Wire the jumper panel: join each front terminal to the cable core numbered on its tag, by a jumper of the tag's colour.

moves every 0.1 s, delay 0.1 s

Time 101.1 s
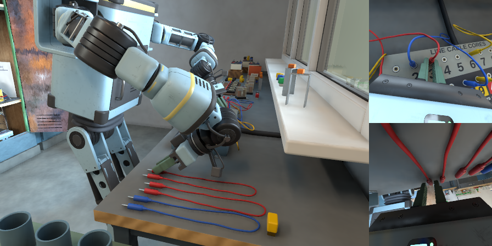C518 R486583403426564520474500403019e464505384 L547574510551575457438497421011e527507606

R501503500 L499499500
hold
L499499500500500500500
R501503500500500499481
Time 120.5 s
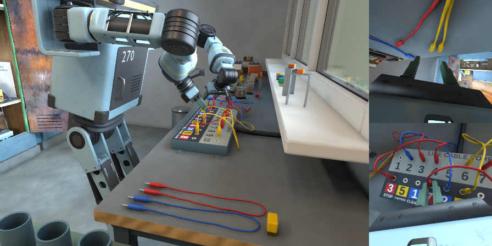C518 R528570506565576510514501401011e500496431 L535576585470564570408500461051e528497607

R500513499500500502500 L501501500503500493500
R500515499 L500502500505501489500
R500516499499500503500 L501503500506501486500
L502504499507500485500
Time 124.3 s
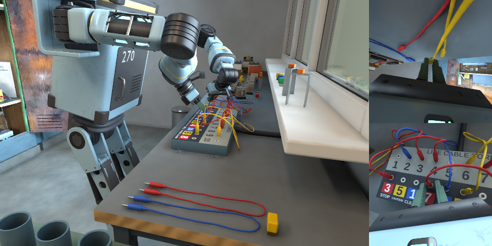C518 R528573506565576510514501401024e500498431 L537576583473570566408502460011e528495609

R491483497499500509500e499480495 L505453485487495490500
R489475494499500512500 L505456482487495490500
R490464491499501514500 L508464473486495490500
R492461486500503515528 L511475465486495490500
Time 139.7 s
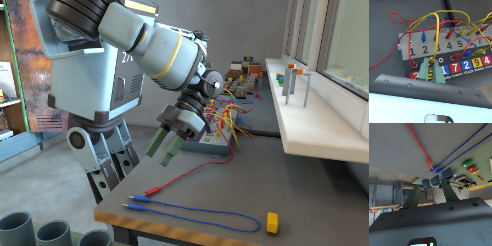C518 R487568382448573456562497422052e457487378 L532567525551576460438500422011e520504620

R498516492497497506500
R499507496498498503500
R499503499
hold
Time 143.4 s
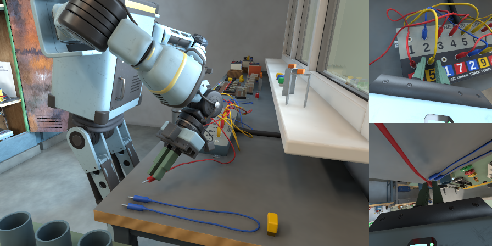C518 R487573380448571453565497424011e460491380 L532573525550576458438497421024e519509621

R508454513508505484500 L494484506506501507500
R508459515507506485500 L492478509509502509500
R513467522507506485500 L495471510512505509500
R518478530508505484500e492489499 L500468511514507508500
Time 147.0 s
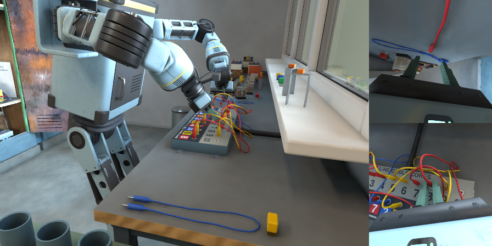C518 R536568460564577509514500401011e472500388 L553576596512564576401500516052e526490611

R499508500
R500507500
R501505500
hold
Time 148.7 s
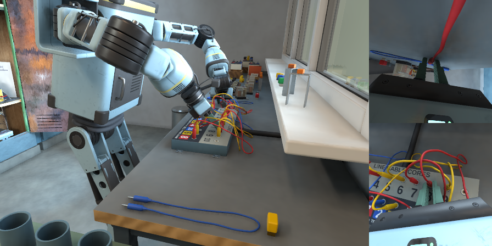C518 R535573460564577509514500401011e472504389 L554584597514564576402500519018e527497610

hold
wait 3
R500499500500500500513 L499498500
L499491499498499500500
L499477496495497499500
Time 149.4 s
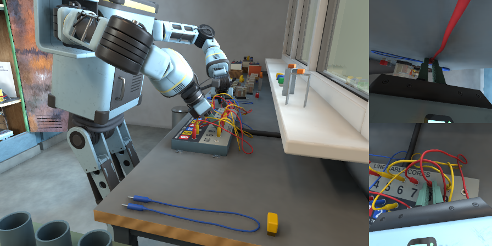C518 R535573460563577509514500401015e472504389 L554584596515564575402500519011e527497610

L498466492493496497500
R497497499499500503500 L498457489490494496500
R494492498499500506500 L498453487487493496500e486474522
R491481497499500510500 L498452485486493495500e486475519
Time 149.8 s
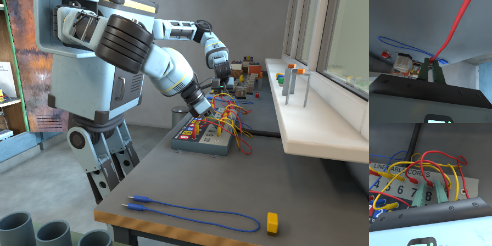C518 R535572460562578509514500401024e472503389 L554571593513571569401506513011e523490617

R488472494499501514500 L497455483487492495500
R488463490499502516500e497460497 L497463476487492495500
R488459486499503517528e493460495 L497473466486492495500
R486464478500503517500e486468492 L496483456486492495500
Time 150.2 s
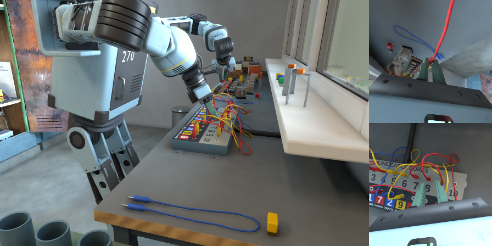C518 R530560457547588507512501401024e472490388 L553551586512583554401515499011e518481624

R482476470501503518500 L495492450486492495500
R479487462501504517500 L495493447486492495500
R476498456501504517500 L495494447486493495500
R474503453501504517500 L495494447486493495500e512496478
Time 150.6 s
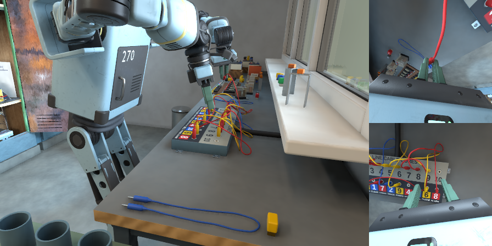C518 R523549445525597506507504400052e463481382 L550546565513592537404521484011e522478618

R473503452501503518500 L495494447486492495500e511494477
R473504452501503518500 L493495448486492495500
R474503452500504517500 L492496448486492494500
R473504453500504517500e482503493 L489499448486492495500
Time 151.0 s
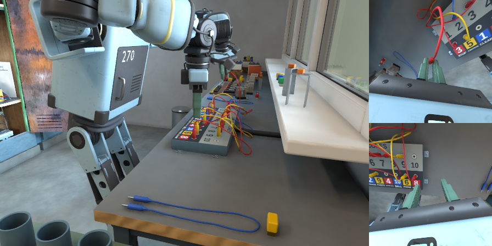C518 R512550424500600507500507400052e451482376 L548543542518597519408523468011e527477608

R474503452500503517500e484501494 L487499447486493495500
R474503452500503517500e487502496 L486500448485493494500
R474503452500504517500 L486500448485492494500
R474503453500504517500 L486499448486492494500
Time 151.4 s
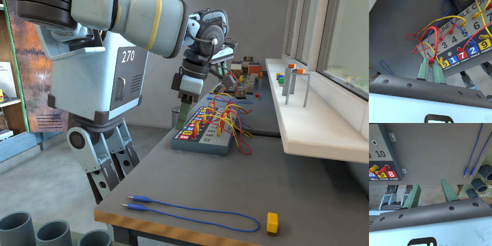C518 R500552403475596508493507400052e443484373 L542543519524597501415522453011e531478596

R474505453501503518500 L484502449486492495500e507505466
R475506454501503517500 L481500451486493495500e505504466
R477509457500503516500 L477500454486493494500e503505465
R480519463500503516500 L473501457486492494500e502507464
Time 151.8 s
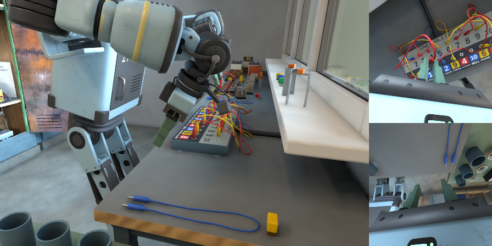C518 R489554383452587512486506401052e441486372 L535543497532593484422517439011e534480581

R484531470500503517500 L472504461486492495500e501511464
R487539476500503516500 L476514467486493495500e500518468
R490540481499503514500 L482524474487493495500e499525473
R493531486499502511500 L487534483488494495500e498532480
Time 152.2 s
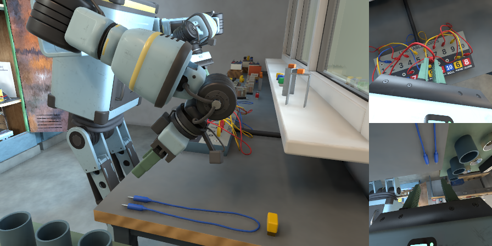C518 R481566369433573516480503402052e450493375 L523545480542585470431509428011e534485566

R495521492500501507500 L491540490489494496500e497535487
R498510496500500503500 L495537495492496497500e497531493
L498531497496498498500e497524496
R500501500 L499522499e498515498
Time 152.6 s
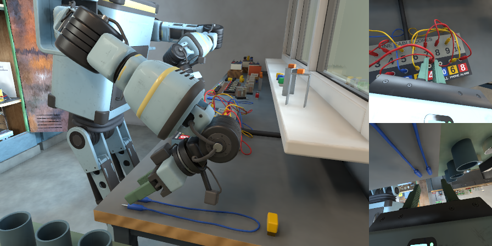C518 R479575365425564517478500403052e458501379 L519560474550577461438500421011e533499559

L500513500
L500507501
hold
L501500500
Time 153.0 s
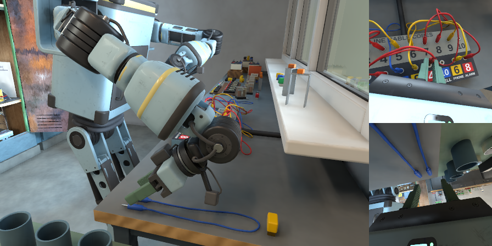C518 R479576365425564517478500402052e458501379 L519567474551577460439500421011e533503558

hold
L500500500
L498501500499500500500
L497501500497500500500
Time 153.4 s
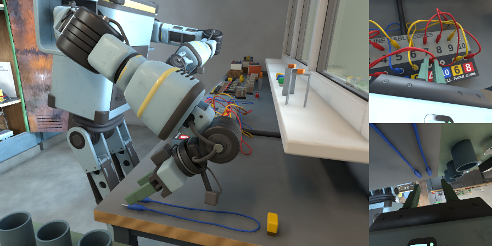C518 R479576365425564517478500402052e458501379 L519567474551577461439500421011e533503558

L497502501
L498502501498500500500
L499503500
L500504500
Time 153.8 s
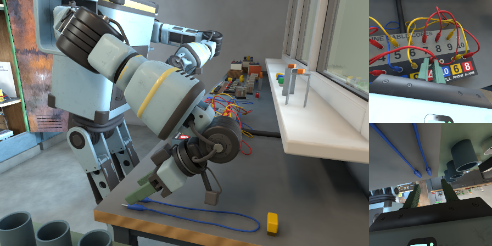C518 R479576365425564517478500402052e458501379 L518568474551575458439497421011e533505559

L500505499
L500507500
L500507500
L500506500
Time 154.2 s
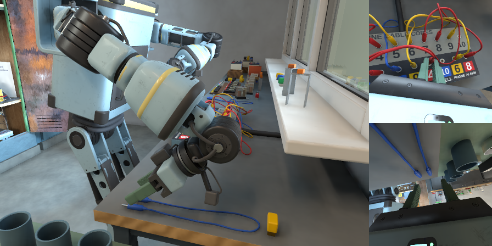C518 R479576365425564517478500402052e458501379 L518570474551575458439497421011e532507559

hold
hold
hold
R500503499500500500467 L500508500501500501500
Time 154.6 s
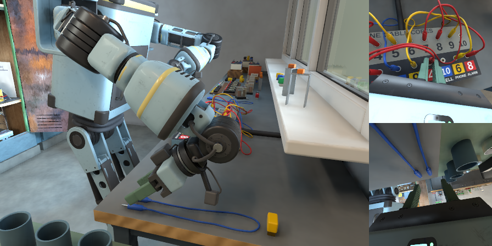C518 R479576365425564517478500402052e458501379 L517571474551575458439497421011e532508559

R500506499 L500513500501500502500e499503498
R500510498 L500515500
R500512498 L500515500502501502500
R500514498 L500514500
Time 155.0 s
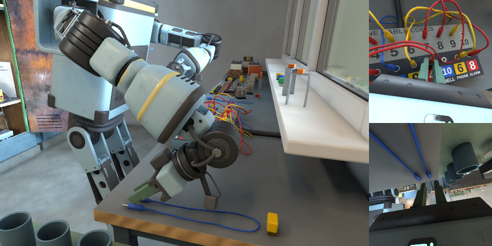C518 R479579364425564517478500402019e459503380 L518574474551575458439497421011e532508559

R501513498500501500500 L500510501
R501512499 L500505500501500502500
R501508499 L500500500500500501500
R501503500 L500498500
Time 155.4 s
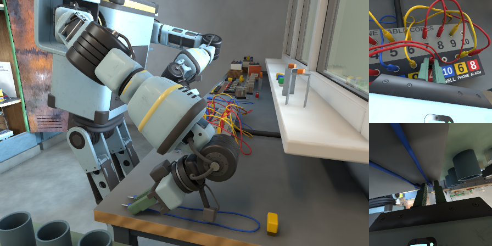C518 R478584364425564518477500403019e461507382 L518574474551575458438497421011e532509559

R501503499499500499481
hold
hold
hold
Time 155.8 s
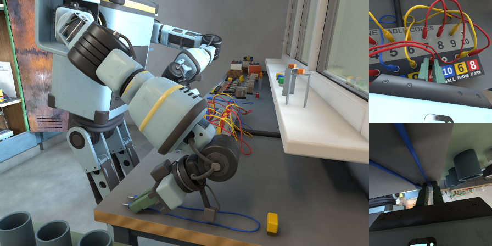C518 R479584364425564518477500403011e461508382 L518574474550575457438496421011e532509559

hold
hold
R500498498499499499500 L500498500500500500513
R500491499499499497500
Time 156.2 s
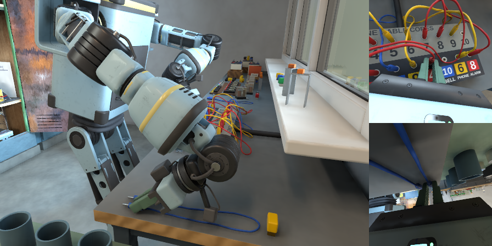C518 R479584364425564517477500403011e461507382 L518574474550575457438496421019e532509559

R502478503500499494500e483474487
R504466506500498490500 L499500501501500500500
R506458509499498486500 L498497502502500501500
R507455510499497484500 L496491503503500504500
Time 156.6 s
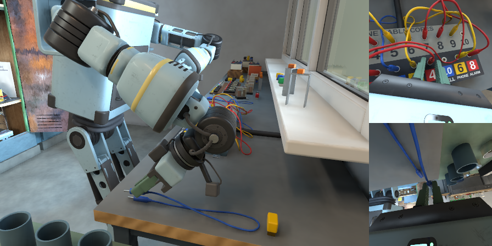C518 R480573366433573515480502402011e454498377 L517573474550576458438497421024e532508559

R508456512500497483500 L493482507505500508500
R509459514500497483500 L492474511507500510500e505475505
R514467520500497483500e473486495 L495465513508499511500e505468508
R519477527499497483500e482489498 L498459515508499511528
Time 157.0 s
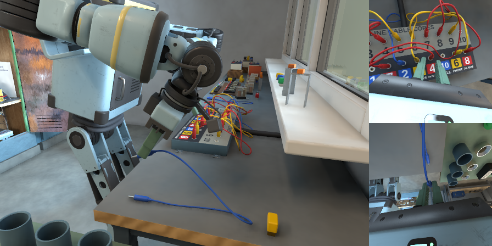C518 R484554371454588511485505401011e437488371 L515564478541584465439497421024e533502561

R524487535499497483500 L501461520507499511500
R526495540500497482500 L503470527507499510500
R527498542500496482500 L505484537507499511500
R528497541500497482500 L508493545507499511500
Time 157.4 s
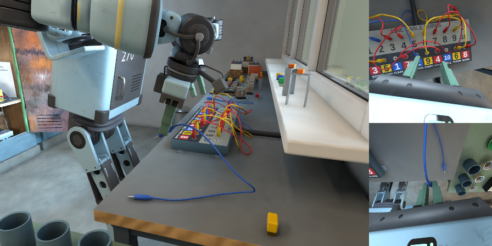C518 R494549387477597509492507401011e432485370 L516549488527593475440496420052e535489570

R529497542500497482500 L508500551508499511500
R528497541499497482500e507495501 L508502552507499510500
R528497541499497482500e511494502 L508503552507499510500
R528496541500496482500e513496503 L508503551508499510500e489498546
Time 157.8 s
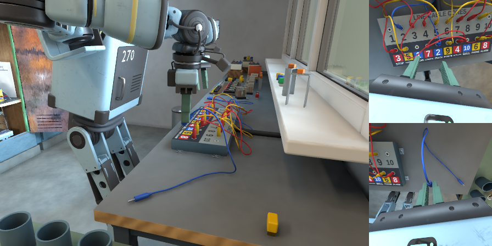C518 R507547405504600507498507400011e434484371 L519549510512598485442495419052e533489590

R528495541500496481500e515497504 L508501551507499510500e485496543
R528497541499497481500 L508503551507499511500e483499542
R528498540499497482500 L508504552508499511500
R528499539499497482500 L509502552508499510500
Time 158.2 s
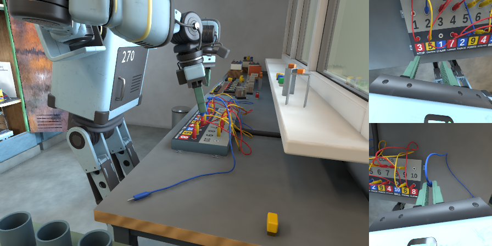C518 R519546423530595506505505400011e441482372 L523550532497600496443495418052e527488610

R524510534500497482500 L508503552507499510500
R519520527500496481500 L508503551507499511500
R513531519500497483500 L508502551508500511500
R508537512500498486500 L508502551508500510500e482499522
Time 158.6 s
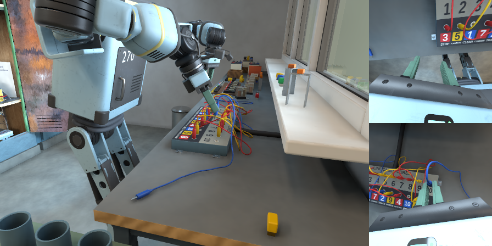C518 R528551437554584508512502401011e450486375 L527551555481598507445495416052e518490625

R504536506499498490500 L509503551507499510500e482499520
R502530502499499495500 L509502552507499510500e484501516
R501521500500500498500 L508502552508499510500e486502514
R500514499 L508503552508499510500e488502511
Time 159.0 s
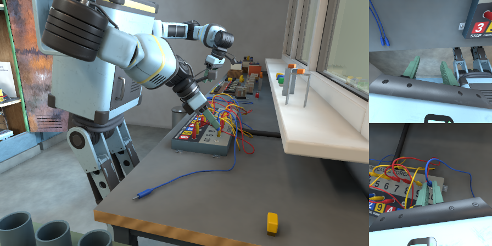C518 R530565440563577509514500401011e453496376 L531552578467593517447496416052e510490634

R500507499 L509503552508499510500
L509503551507500510500
L508507549507500510500
L508511546508499510500
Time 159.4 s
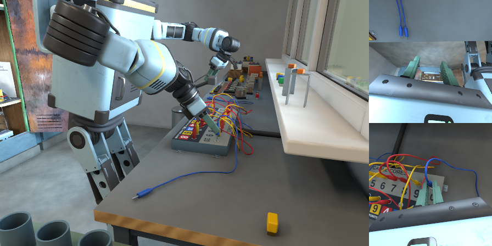C518 R530567440564577509514500401011e453498377 L534554600452584526448497415052e505491638

L507522539508499510500
L506532531508500509500
R500500500 L505539525508500509500e517513484
L505539521507500508500
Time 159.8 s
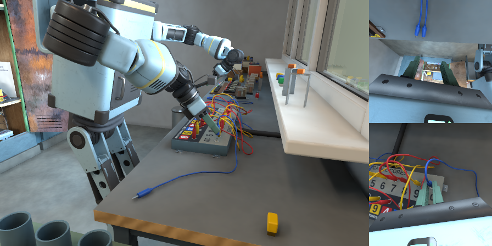C518 R530567440564577509514500401011e453498376 L537564616440572534450499414052e507495636

L504531515505500506500
L502520510503500504500
L501510505
hold
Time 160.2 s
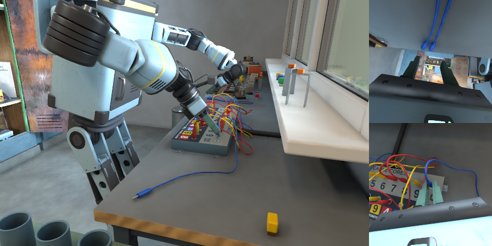C518 R530567440564577509514500401011e453498376 L538576622433564538450499413052e513501630

hold
hold
R500501500
R499501500499500499500
R499502500
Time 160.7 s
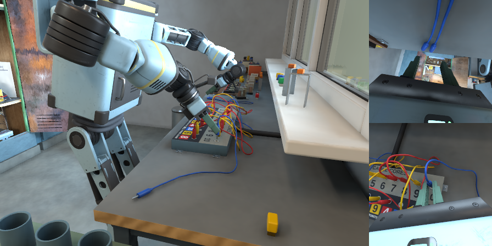C518 R530567440564577509514500401011e453499376 L538576622434564538450500413052e513501629

R499503499
R500505499
R500506500
R500506501
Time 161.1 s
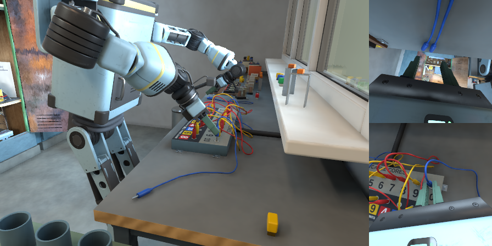C518 R530569439564576508514499401011e453500376 L538576622434565538450500413052e513501630

R500505500
R500504500
hold
hold
